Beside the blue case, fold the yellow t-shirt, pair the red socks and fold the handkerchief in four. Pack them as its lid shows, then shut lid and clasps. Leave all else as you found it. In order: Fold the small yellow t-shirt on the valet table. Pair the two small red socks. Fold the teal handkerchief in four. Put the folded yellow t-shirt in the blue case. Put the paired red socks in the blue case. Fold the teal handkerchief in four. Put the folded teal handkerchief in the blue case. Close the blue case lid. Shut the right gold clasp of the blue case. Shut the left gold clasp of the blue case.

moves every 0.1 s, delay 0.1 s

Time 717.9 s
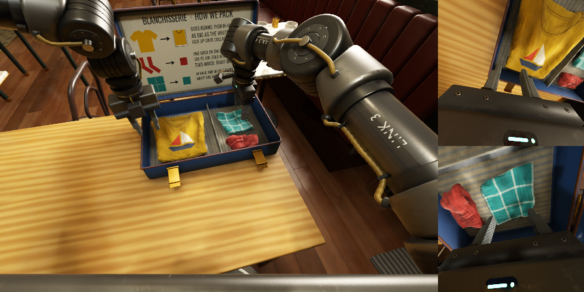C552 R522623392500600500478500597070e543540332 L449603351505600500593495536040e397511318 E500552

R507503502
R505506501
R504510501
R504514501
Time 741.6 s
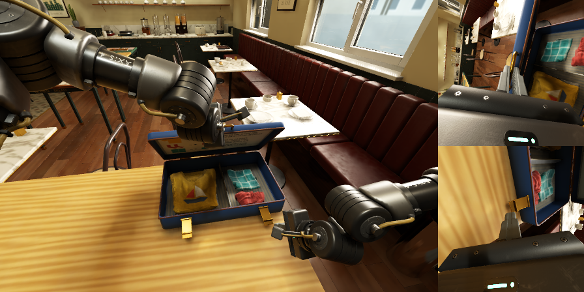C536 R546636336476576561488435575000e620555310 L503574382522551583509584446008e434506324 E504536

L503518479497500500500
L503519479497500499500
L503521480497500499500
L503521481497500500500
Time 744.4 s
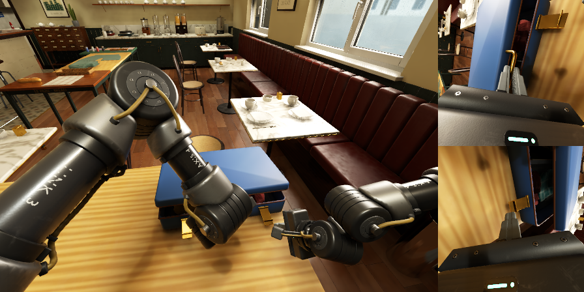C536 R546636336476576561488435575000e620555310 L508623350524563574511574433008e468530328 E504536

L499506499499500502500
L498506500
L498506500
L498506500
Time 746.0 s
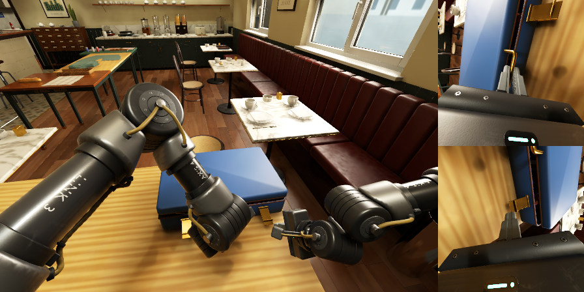C536 R546636336476576561488435575000e620555310 L508633349524565572511572432008e469538330 E504536

L498506500e499504501
L498507500e495507503
L498508500e491511505
L499500501500500500500e499498500
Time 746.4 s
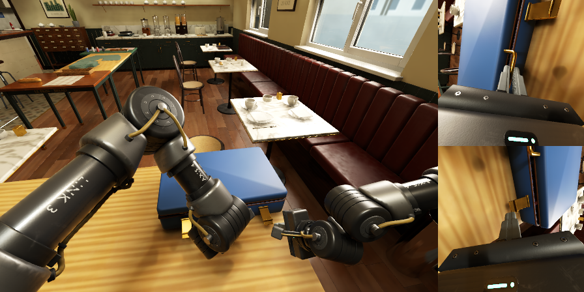C536 R546636336476576561488435575000e620555311 L508635349524565572511572432008e469540330 E504536

L499498500499500501500
hold
hold
hold
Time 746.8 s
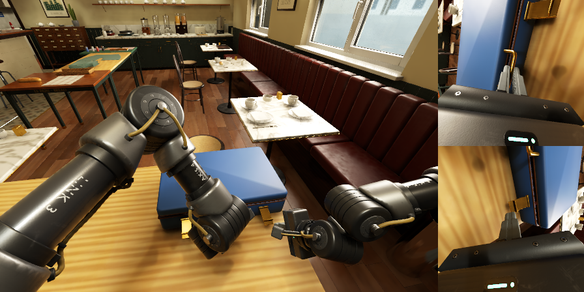C536 R546636336476576561488435575000e620555310 L508635349524566572511571431008e469540330 E504536

hold
L498498500
L498499500500500502500
L497500500
L498501500
L498501500
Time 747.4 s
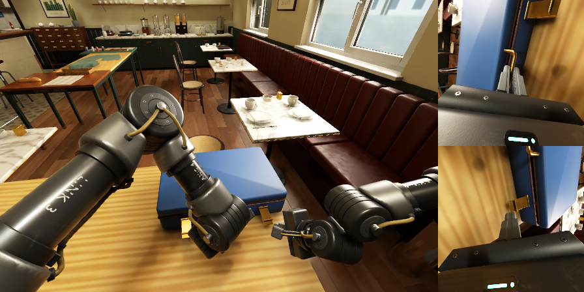C536 R546636336476576561488435575000e619555310 L508635349523566572511571431008e468540330 E504536

L498503500
hold
L498505500
hold
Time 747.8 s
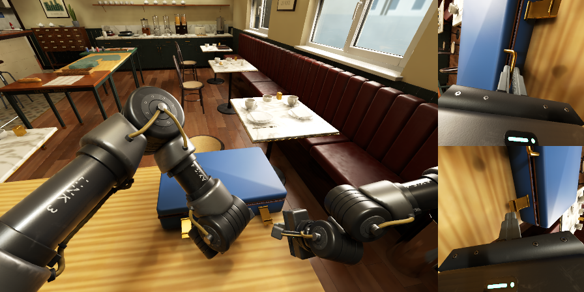C536 R546636336476576561488435575000e619555311 L508635349523565572511572431008e469540330 E504536

L498506500
L498506500
L498506500e495507503
L498506500e493509504
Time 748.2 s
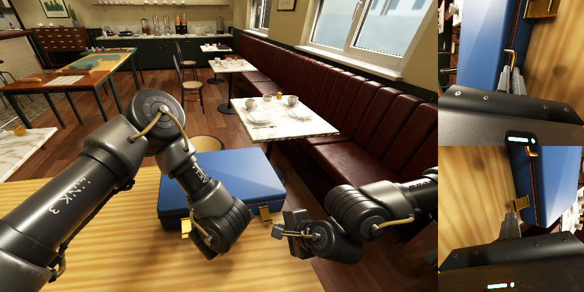C536 R546636336476576561488435575000e620555311 L508636349523565572511572432008e469541330 E504536

L498506500e490511505
L498506500498500502500e492509504
L498506500e494507503
L498506500e496505502
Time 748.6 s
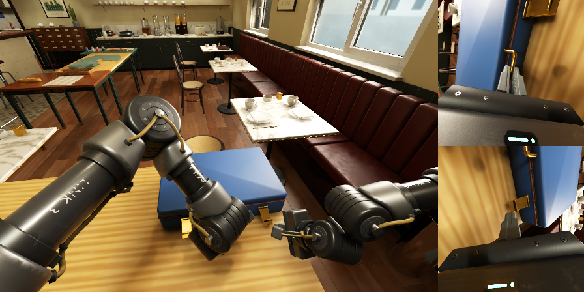C536 R546636336476576561488435575000e620555310 L508637349523565572511572431008e467544332 E504536

L498506500e497503501
L498507500
hold
hold
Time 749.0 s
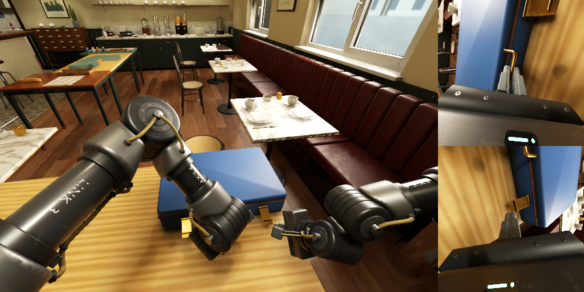C536 R546636337476575561488435575000e620555311 L508637350523565572511572431008e466545332 E504536

R496509501501497504500
R493517501502494507500
R496520502502493508500
R497516503503494508500
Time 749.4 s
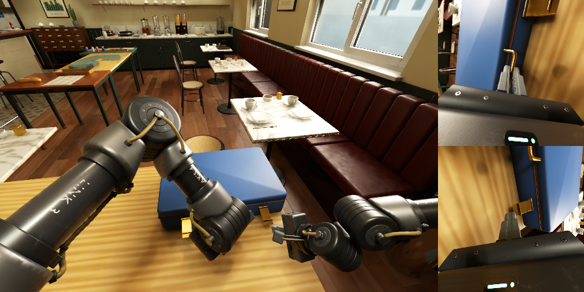C536 R544640336469573561488434574000e627565304 L508637350523565572511572432008e466545332 E504536

R495514504503494507500
R495514504503495506500
R496512505502496504500
R498511504501498503500
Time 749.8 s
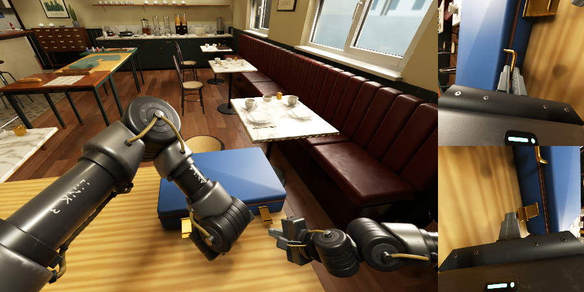C536 R543646338458568560489430571000e636580291 L508637350523565572511572432008e466545332 E504536

R498509505
R498508505
R498507506
R498507507
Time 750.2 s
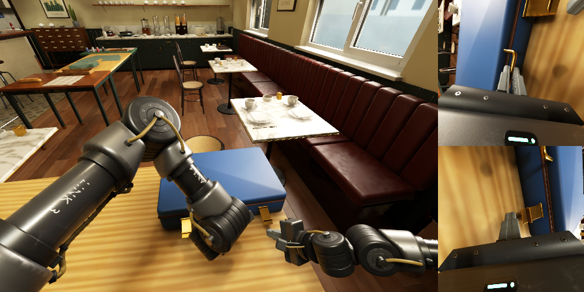C536 R542650339456567560489429570000e636585289 L508637350523565572511572432008e466545332 E504536

R498506508
R498505508
R499504508
R499503508
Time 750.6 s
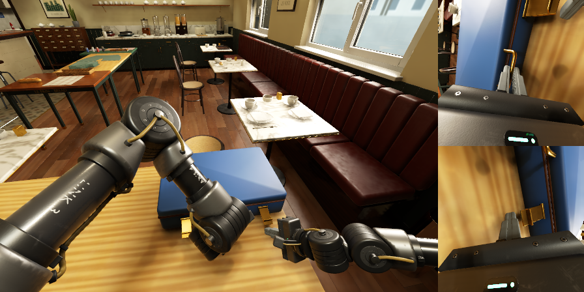C536 R541652342456566560489429570000e635586290 L508637350523565572511572432008e466545332 E504536

hold
R500501503
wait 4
R499501501
hold
hold
hold
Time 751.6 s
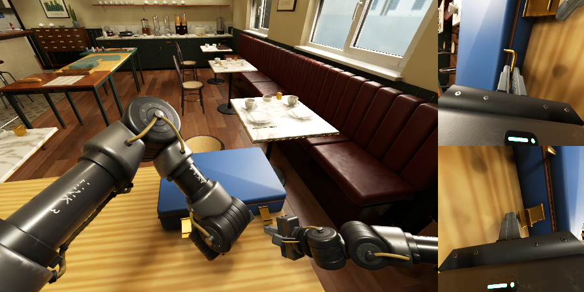C536 R541652344456566560489429570000e634586291 L508637350523565572511572432008e466545332 E504536

R500500502500499500500
R500498502
R500495502
R500494501
R500494501
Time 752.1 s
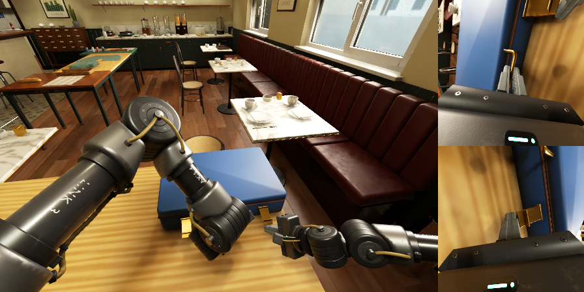C536 R541651344455566560489429570000e634585291 L508637350523565572511572432008e466545332 E504536

R500495501
R500495500
R499494501e500493503
R499494501e500493503
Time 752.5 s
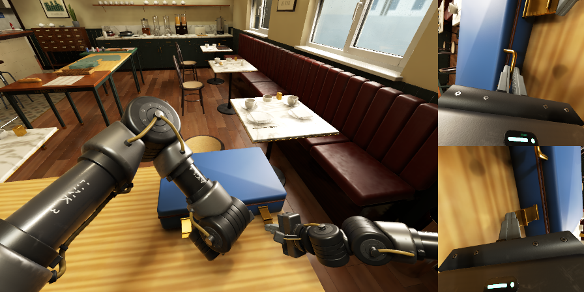C536 R541649344456566560489429570000e635584291 L508637350523565572511572432008e466545332 E504536

R499494502e500495502
R499495502e500496502
R499495502e500495502
R499495503
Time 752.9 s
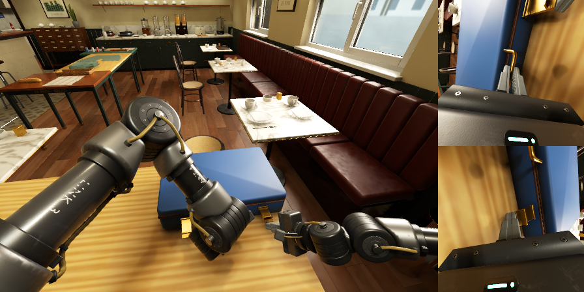C536 R541646344456566560489429570000e635581292 L508637350523565572511572432008e466545332 E504536

R499494503
R499494503
R499495504
R499495504
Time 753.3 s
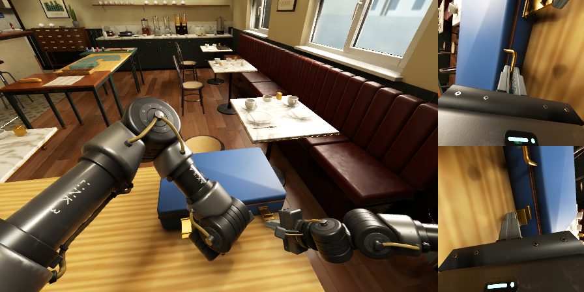C536 R541644344456566560489429570000e635579293 L508637350523565572511572432008e466546332 E504536

R499495504
R499496503
R499495504
R499495504
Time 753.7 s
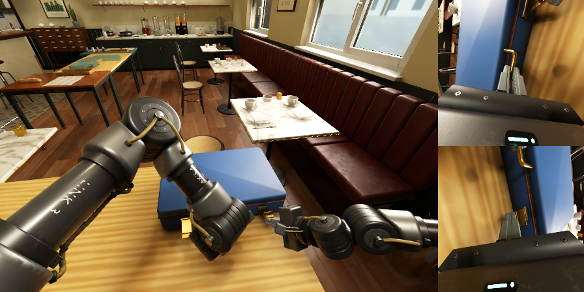C536 R541641345456566560489429570000e635577294 L508637350523565572511572432008e466546332 E504536

R499495504
R499496504
R499496504
R499496505
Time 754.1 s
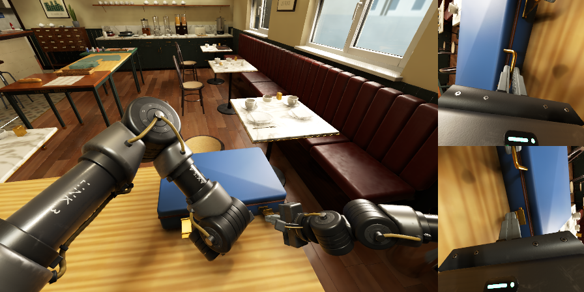C536 R541639346456566560489429570000e634575294 L508637350523565572511572432008e466546332 E504536

R499496505
R499495505
R499496505
R499496506
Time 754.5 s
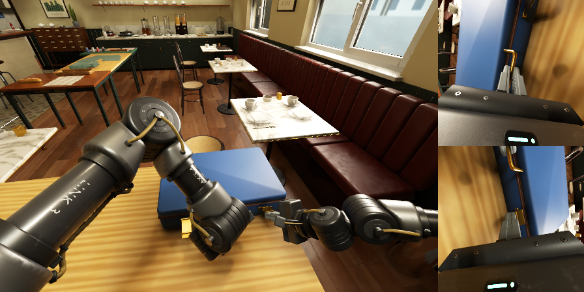C536 R541637348456566560489429570000e634574296 L508637350523565572511572432008e466546332 E504536

R499496506
R499497506
R499497506
R499497506
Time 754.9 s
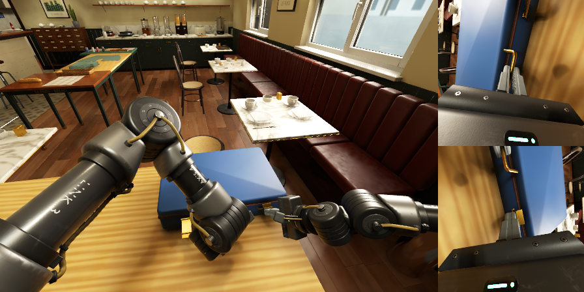C536 R540635350456566560489429570000e633572297 L508637350523565572511572432008e466546332 E504536

R499497506
R499498506
R498498507
R498498507
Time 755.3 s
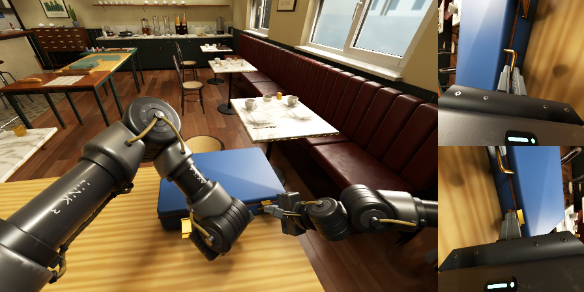C536 R540634352455566560489429570000e633571298 L508637350523565572511572432008e466546332 E504536

R499499507
R499500506
hold
hold
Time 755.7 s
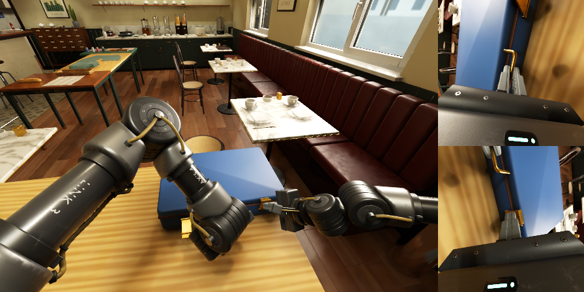C536 R540633354456566560489429570000e632570299 L508637350523565572511572432008e466546332 E504536

hold
R500500501
R500500502
R499500503
R499500504
R499500504
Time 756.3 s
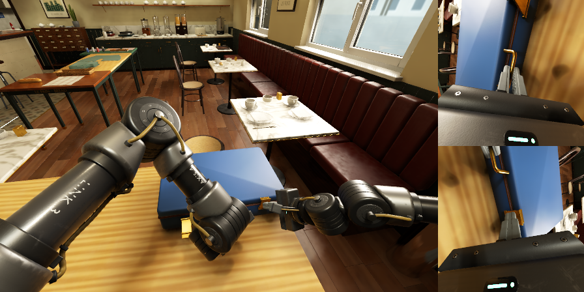C536 R540633354456566560489429570000e632570299 L508637350523565572511572432008e466546332 E504536

R500500504
R499500504
hold
R499501503
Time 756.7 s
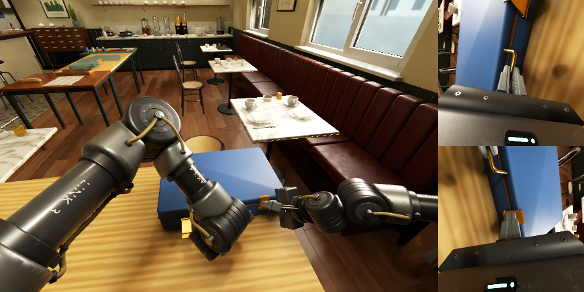C536 R539633356456566560489429570000e631570300 L508637350523565572511572432008e466546332 E504536

hold
R499501503
R499500503
hold
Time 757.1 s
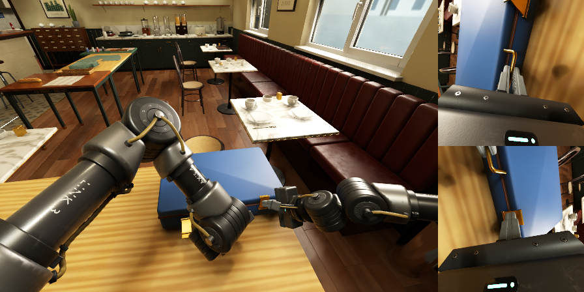C536 R539633356456566560489429570000e631570300 L508637350523565572511572432008e466546332 E504536

R500500503
R500501503
hold
hold
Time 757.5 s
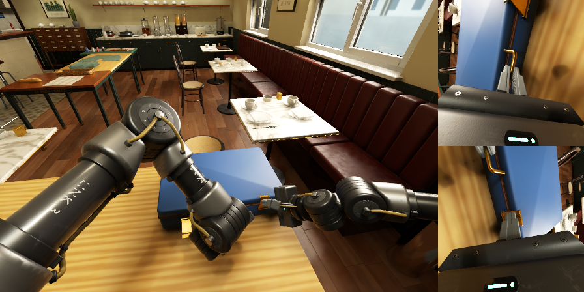C536 R539633357455566560489429570000e631570300 L508637350523565572511572432008e466546332 E504536

R500501503500501500500
R500501504
hold
R500501505
hold
R500502505
hold
